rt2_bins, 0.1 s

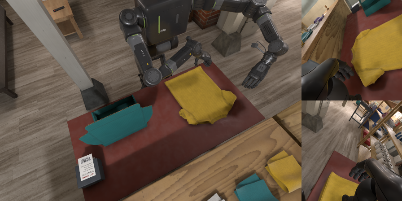R 247 171 111, 0 0 -100, 16 99 0, 47, tips 15 16 124, 21 78 126, 4 78 125, -13 78 122, -28 81 109. L 519 303 150, 0 -1 -100, -37 93 -1, 47, tips 15 -16 125, 21 -78 125, 4 -78 125, -12 -78 121, -28 -81 109. Base. Camera 771 -428 932, -45 17 -88, 44 90 -5

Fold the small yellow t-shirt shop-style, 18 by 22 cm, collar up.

0 128 130 128 128 128 129 130 128 128 128 128 128 128 128 128 128 128 128 128 128 128 128 129 129 128 128 128 128 131 128 128 128 128 128 128 128 128 128 128 128 128 128 128 128 128 128 128
